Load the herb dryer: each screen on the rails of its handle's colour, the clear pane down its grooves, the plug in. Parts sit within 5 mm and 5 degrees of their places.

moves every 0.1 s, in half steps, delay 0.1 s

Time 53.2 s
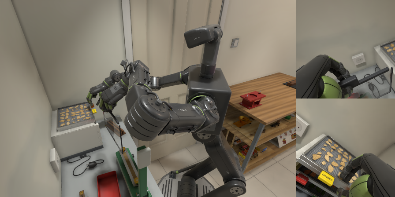C530 R412638474474596488413472459020t515529625i524564625m507564625r490540566l479539560e510623517 L458601405478596519584509553007t514464623i524442624m506442625r490457556l478458551e503560334

R490498497503500497500
hold
R503498503
hold
hold
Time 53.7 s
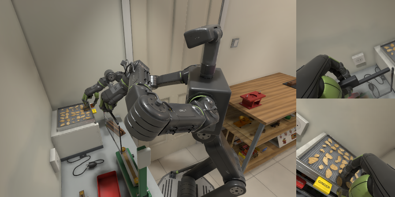C530 R410638473477597489412475459020t515529625i524564625m507564625r490540566l479539560e508621515 L458600405478596519584509553007t514464623i524442624m506442625r490457556l478458551e503560334

R500508500
R498516499
R498522499
R500524500
R503522500
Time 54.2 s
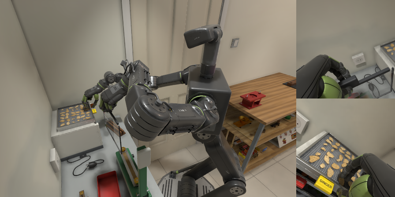C530 R409643472477597490412475459020t515529625i524564625m507564625r490540566l479539560e508623514 L458601405478596519584509553007t514464623i524442624m506442625r490457556l478458551e503560334

R503514500
R503506500
hold
hold
R503500503t500505500i500496500m500495500
